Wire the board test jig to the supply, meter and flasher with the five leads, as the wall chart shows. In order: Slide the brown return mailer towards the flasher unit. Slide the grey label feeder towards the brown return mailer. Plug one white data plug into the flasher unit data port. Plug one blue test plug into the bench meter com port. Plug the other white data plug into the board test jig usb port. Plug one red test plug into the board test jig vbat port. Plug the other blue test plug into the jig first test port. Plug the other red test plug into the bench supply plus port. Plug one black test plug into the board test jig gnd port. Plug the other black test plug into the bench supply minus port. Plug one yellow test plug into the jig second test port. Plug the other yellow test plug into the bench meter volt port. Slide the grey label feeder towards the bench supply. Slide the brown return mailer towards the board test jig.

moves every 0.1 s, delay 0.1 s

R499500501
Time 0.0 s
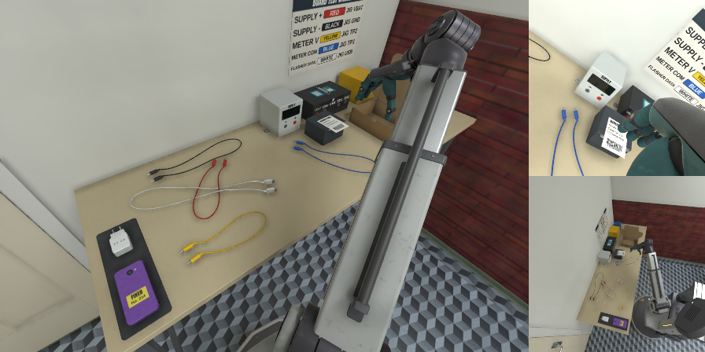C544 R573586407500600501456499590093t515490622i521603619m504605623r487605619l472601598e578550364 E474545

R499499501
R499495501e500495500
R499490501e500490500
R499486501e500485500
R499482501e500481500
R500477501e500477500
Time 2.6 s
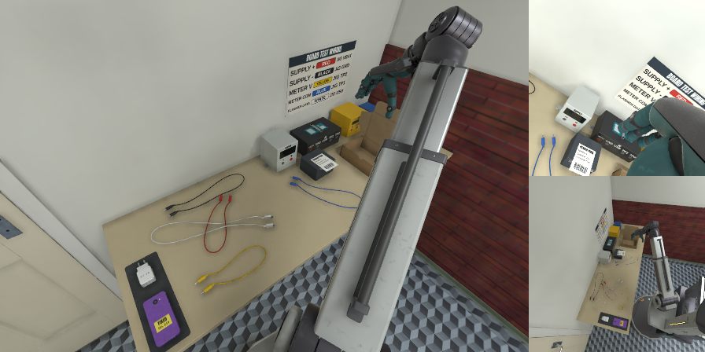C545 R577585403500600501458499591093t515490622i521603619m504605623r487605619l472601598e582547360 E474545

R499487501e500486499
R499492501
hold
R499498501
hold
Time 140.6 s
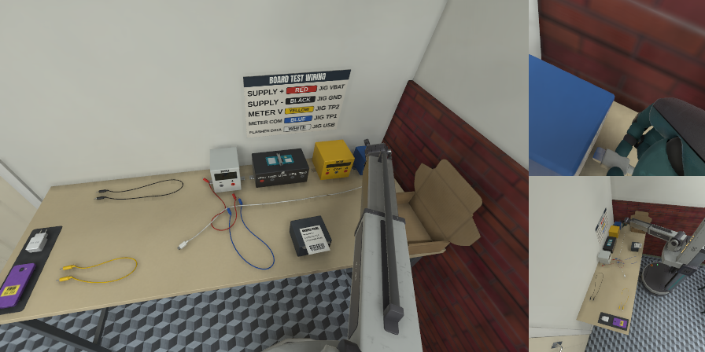C546 R618703448483595528598514513000t517535604i519559604m507533570r492529564l483531557e592648404 E500546

R499500504
R499500504
R499500503
R500500503
R500500502
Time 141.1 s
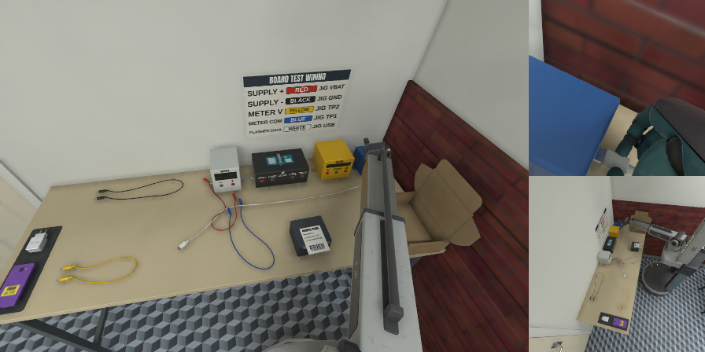C546 R618703450483595528598514513000t517535604i519559604m507533570r492529564l483531557e592647406 E500546

hold
hold
R499500502
hold
R498500503
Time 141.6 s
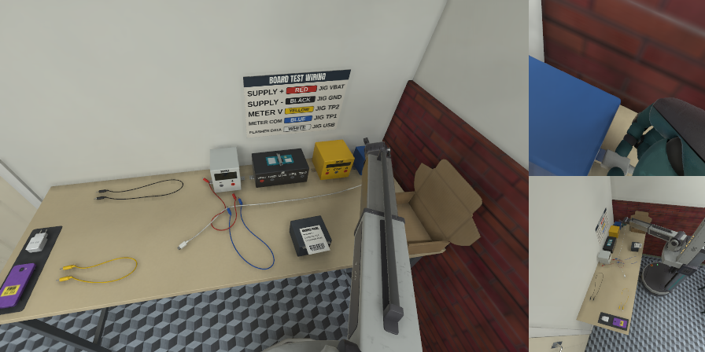C546 R618703450483595528598514513000t517535604i519559604m507533570r492529564l483531557e591648406 E500546

R498500504
R498500505
R498501506
R498501505
hold
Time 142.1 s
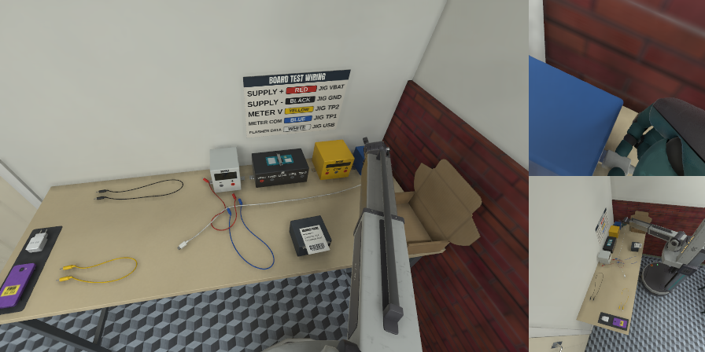C546 R617703451483594528598514513000t516535604i519559604m507533570r492529564l483531557e591648407 E500546

hold
R498501505
R497501507
R497501508
R497501509
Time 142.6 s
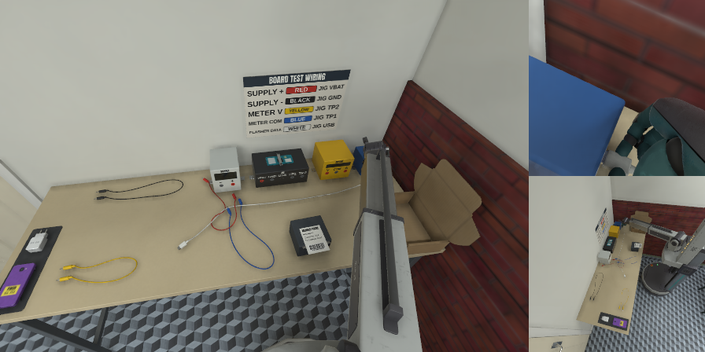C546 R617703452483594528598514513000t515536604i519560604m507533570r492529564l483531557e591648407 E500546

R496501509t507520486i505480485
R496501509t506520486
hold
hold
R499500503
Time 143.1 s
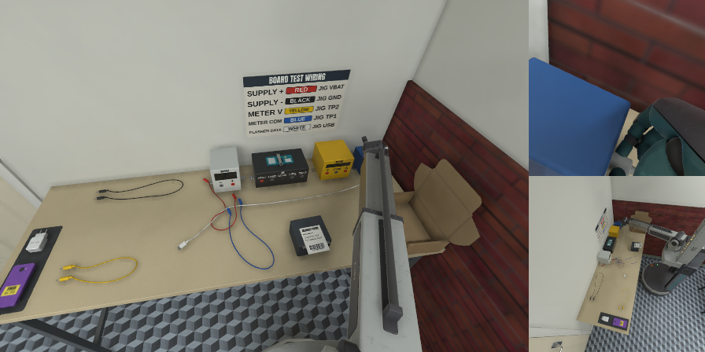C546 R617703453483594528598514513000t515536604i519560604m507533570r492529564l483531557e591648409 E500546

R500500499
R501500498
R501500498
hold
hold
R500500500
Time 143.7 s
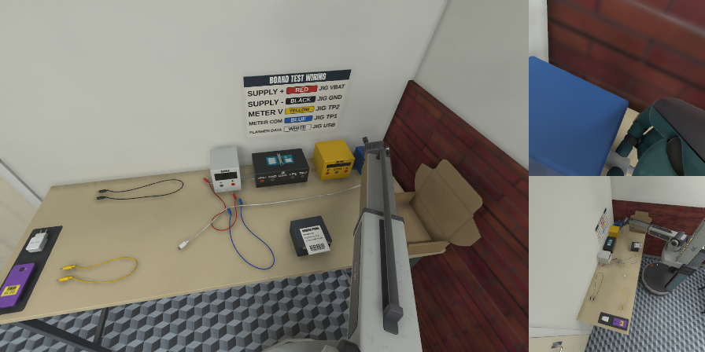C546 R617703452483594528598514513000t517535604i519559604m507533570r492529564l483531557e591648407 E500546

R500500501t502516490i504484489
Rt500506497i501494497r500500499
Rt500499500i500501500r500499500l499500500
Rr499500500l499500500
Rt501499500r500501500l501500500
Rt501499500i500500499r500501500l501500500
Rt501497500i500502500
Rt501496500i500503500
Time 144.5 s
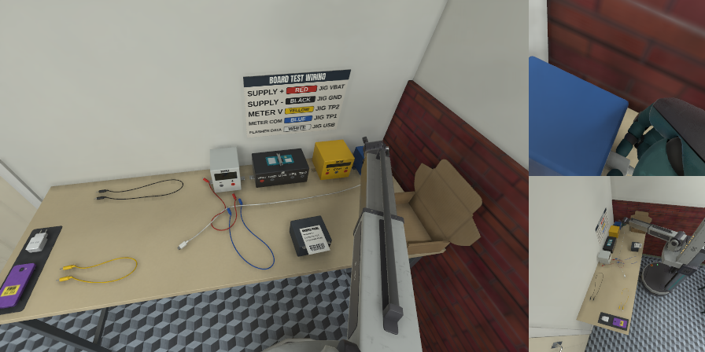C546 R617703452483595528598514513000t517533605i518562604m507533570r492529565l483531556e591648407 E500546

Rt500496499i499503500
Rt500499499i499501500m500500504r500500503l500500503
R500498500m500502509l500500504
R500492499t500502500m500500509r500499507l500500506
R500486497t501500500i500501500m500502509r500499506l500501509
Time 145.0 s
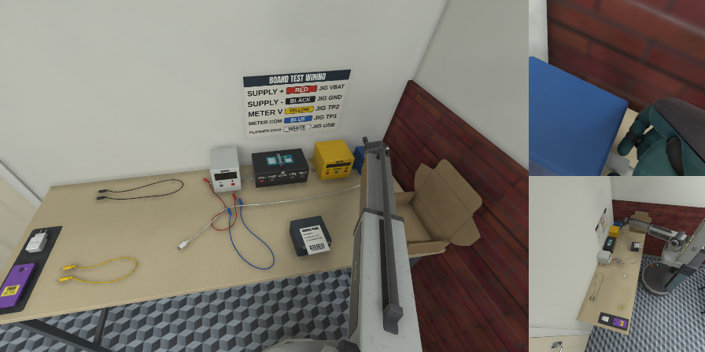C546 R617702452483595528598514513004t517530604i518565605m507533574r492529567l482531559e591647407 E500546

R501484493501500499500t500499500m500503505r500500505l500500505
R501484488501500497500t500499500m500503505r499501504l500501504
R502484481503500494500l500501502
R503484476504500492500l500501502
R503488478503500493500m499500502r500501502l500501502
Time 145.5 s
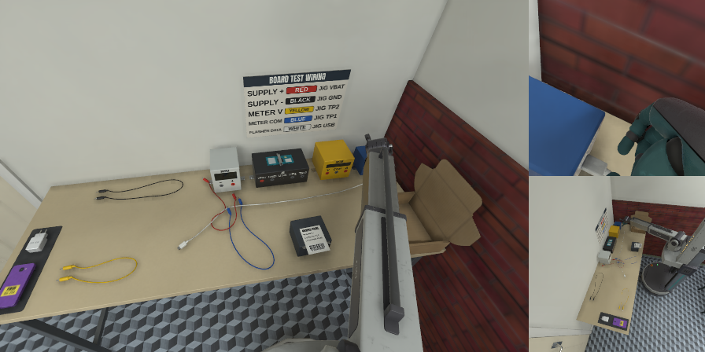C546 R618695448486595529599510514007t518529604i518566605m507536583r492529575l482532566e589641401 E500546

R502492485502501495500
R501497493501501497500m500500502r500501501l500500502
Rr500501501
hold
R500500501l500500501
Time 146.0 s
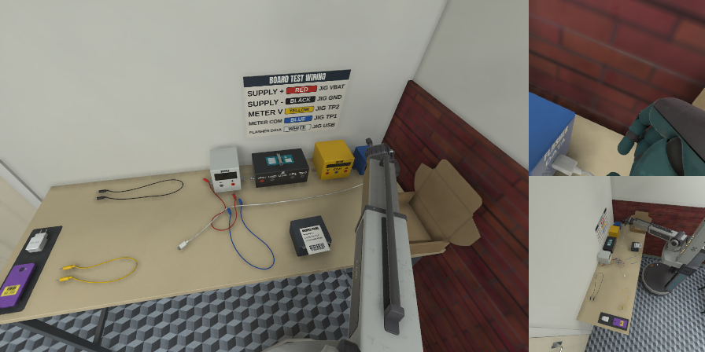C546 R619690440495594534599500513007t517529604i518566605m507536586r491531578l482532569e587640392 E500546

R498500500l500500501
R489501498500499500500l500500501
R478502496
R464503493500499500500
R451504490500498500500
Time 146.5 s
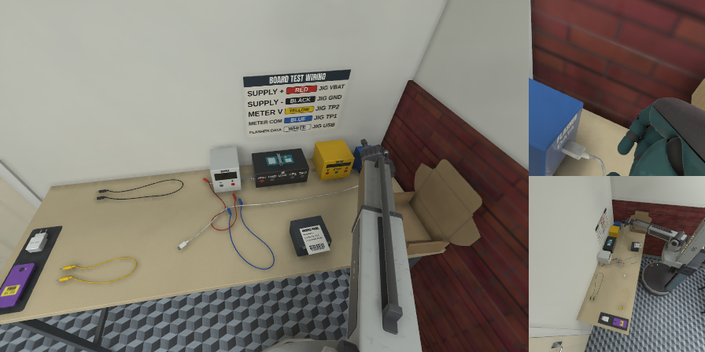C546 R612691438495594534599500514007t517529604i518566605m507536586r491531578l482532570e582640391 E500546

R444504488
R442504488500498500500
R441504488
R441504488499498501500
R441504489499498501500
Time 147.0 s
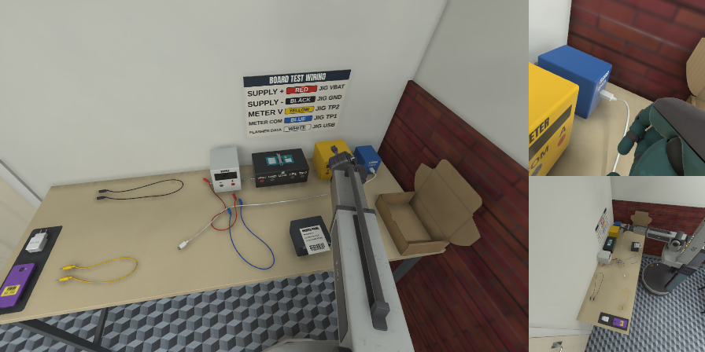C546 R581693432495594534599499517007t517529604i518566605m507536586r491531578l482532570e557642383 E500546

R441503489500498501500
R441503488500498501500
R441503488499497500500
R440503489
R440503489500498501500
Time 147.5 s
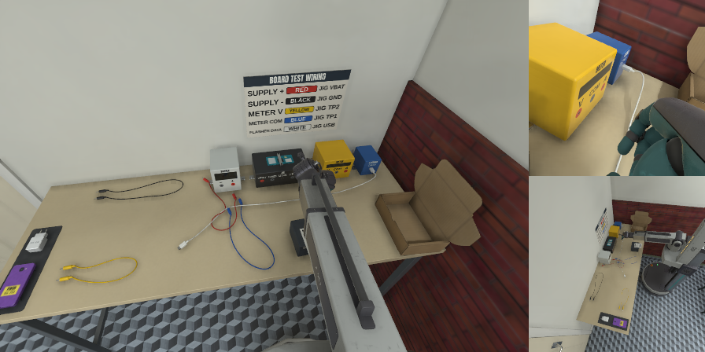C548 R551699421494594534598499521007t517529604i518566605m507536586r491531578l482532570e533648371 E500546

R441503489500498501500
R441503488499498501500
R441504488499498501500
R441505489499497501500
R441506489
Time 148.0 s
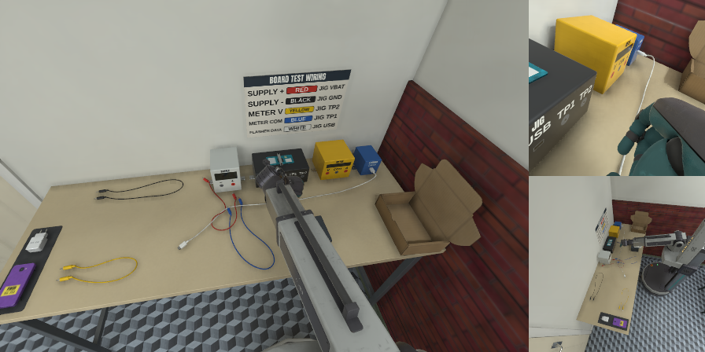C548 R518701414492594534597499524007t517529604i518566605m507536586r491531578l482532570e507650364 E500546

R441507489500498501500
R441508489500498501500
R442509489499497500500
R446510490
R451510491499498501500
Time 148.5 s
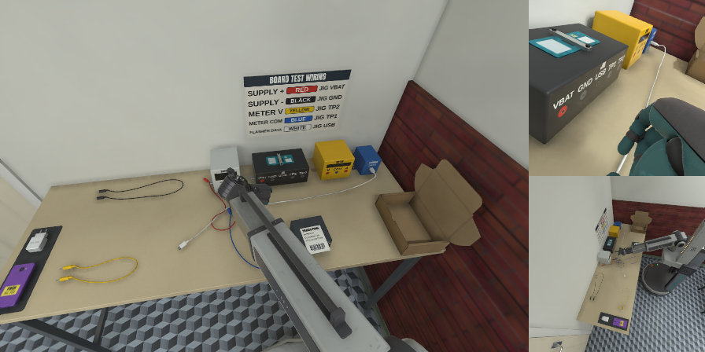C548 R486705407491594533596499528007t517529604i518566605m507536586r491531578l482532570e480653359 E500546

R463508493
R476505496500499501500
R489502498
hold
hold
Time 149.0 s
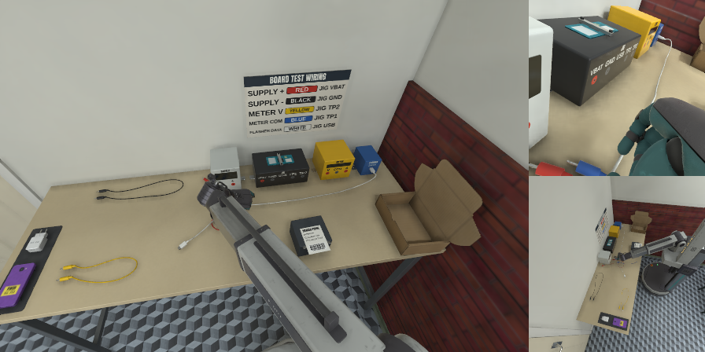C547 R472708404490594533595499530007t517529604i518566605m507536586r491531578l482532570e465656356 E500546

hold
hold
hold
R502500502
hold
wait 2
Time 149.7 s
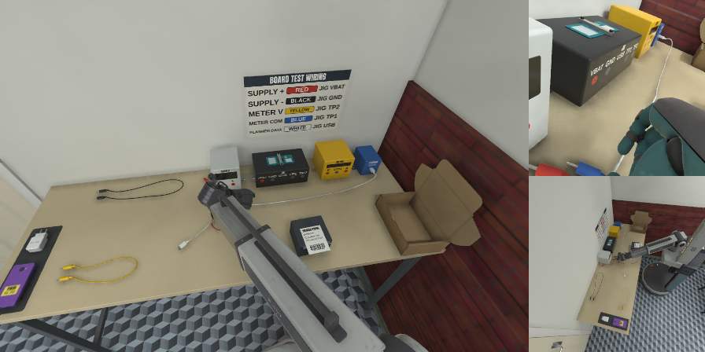C547 R472708404490594533595500530007t517529604i518566605m507536586r491531578l482532570e466656357 E500546

R500503505500498500500t500501500
R499508509500496500500t500503499i500497499m500500498r500500498l501500499
R499512512500494500500t500501500i500499500m500500501r500501500l500500501
R499514513500494500500t500501500i500499500m499500500r500500499l500500501
R500514510500496500500t500503499i500497499m500499497r500499497l501500498
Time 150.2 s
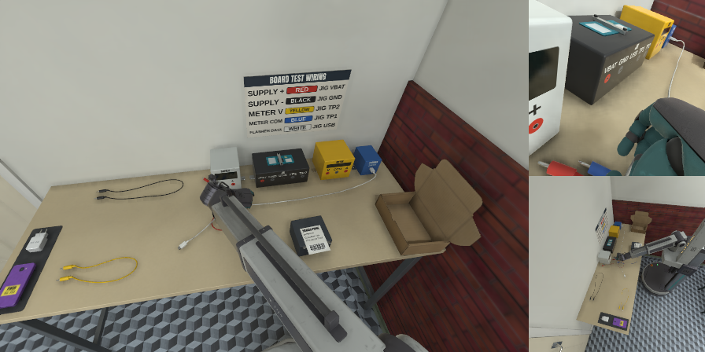C547 R471712408488594532593500536004t518531604i518565604m507536586r492532578l482532570e466659358 E500546

R500513505t500499500i500499500m500501500r500499500l500500501
R501512502t500499501i500500501r500500501
R501511500
R501506500m500500501
Rt500501501i500499500
